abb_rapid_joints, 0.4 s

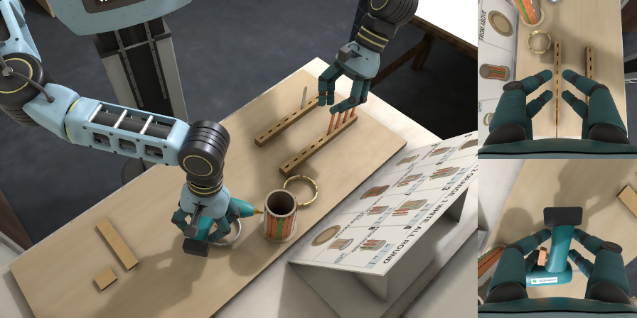R joints 77 5 -86 56 -110 88 -1, 569 -44 92, 6 -12 -99, -62 -78 6, 28, tips 19 -17 131, 19 28 131, -19 25 131, -19 -35 131. L joints 103 82 -115 104 119 -60 25, 458 308 155, 15 -53 -84, -96 -26 0, 14, tips 19 15 131, 19 -15 131, -19 -15 131, -19 15 131. Torso joints 754. Base. Camera 893 -107 777, -52 23 -82, 43 90 -3
T_ROB_R: MoveAbsJ [77.1,5.4,-85.6,55.9,-109.7,88.5,-0.9], vmax, fine, tool0;
T_ROB_R: g_MoveTo 28.4;
T_ROB_R: Set_thumb [18.7,-16.6,131.0];
T_ROB_R: Set_index [18.6,28.0,131.1];
T_ROB_R: Set_middle [-18.6,25.0,130.7];
T_ROB_R: Set_ring [-18.6,-34.9,130.7];
T_ROB_L: MoveAbsJ [102.9,82.1,-114.5,103.6,119.1,-60.3,25.4], vmax, fine, tool0;
T_ROB_L: g_MoveTo 13.7;
T_ROB_L: Set_thumb [19.0,14.8,131.4];
T_ROB_L: Set_index [18.6,-15.1,131.0];
T_ROB_L: Set_middle [-18.6,-15.1,131.0];
T_ROB_L: Set_ring [-18.6,14.7,130.8];
Set_torso [753.9];
Set_base [0.0,0.0,0.0];

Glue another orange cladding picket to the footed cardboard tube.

T_ROB_R: MoveAbsJ [76.1,5.1,-86.1,55.0,-110.2,87.2,-1.1], vmax, fine, tool0;
T_ROB_R: g_MoveTo 14.1;
T_ROB_R: Set_thumb [18.7,-11.3,129.5];
T_ROB_R: Set_index [19.6,20.1,129.6];
T_ROB_R: Set_middle [-16.6,15.6,128.1];
T_ROB_R: Set_ring [-18.6,-29.7,130.2];
T_ROB_L: MoveAbsJ [99.4,80.8,-115.6,102.3,119.4,-56.5,22.9], vmax, fine, tool0;
T_ROB_L: g_MoveTo 13.5;
T_ROB_L: Set_thumb [19.0,14.4,131.0];
T_ROB_L: Set_index [18.6,-14.9,131.0];
T_ROB_L: Set_middle [-18.6,-14.9,131.0];
T_ROB_L: Set_ring [-18.6,15.3,130.8];
Set_base [-0.1,0.1,0.0];
